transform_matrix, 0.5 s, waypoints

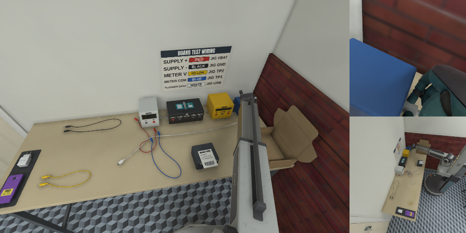R 849 -324 35, 28 17 -95, 12 -98 -14, 0, tips 15 36 104, 19 60 104, 7 33 70, -8 29 64, -17 31 57. Base. Head 0 46. Camera 33 169 849, 69 0 -72, 0 -100 0
matrix: 0.953 0.122 0.276 0.849 0.076 -0.982 0.171 -0.324 0.292 -0.142 -0.946 0.035; gripper: 0.000; thumb: 0.015 0.036 0.104; index: 0.019 0.060 0.104; middle: 0.007 0.033 0.070; ring: -0.008 0.029 0.064; little: -0.017 0.031 0.057
base: 0.000 0.000 0.000
head: 0.000 0.804

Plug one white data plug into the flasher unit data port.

matrix: 0.953 0.128 0.273 0.845 0.083 -0.982 0.170 -0.326 0.290 -0.139 -0.947 0.035; thumb: 0.020 0.056 0.090; index: 0.024 0.040 0.089; middle: 0.007 0.033 0.069; ring: -0.008 0.029 0.063; little: -0.016 0.030 0.058
base: 0.000 0.000 0.001
head: -0.002 0.804
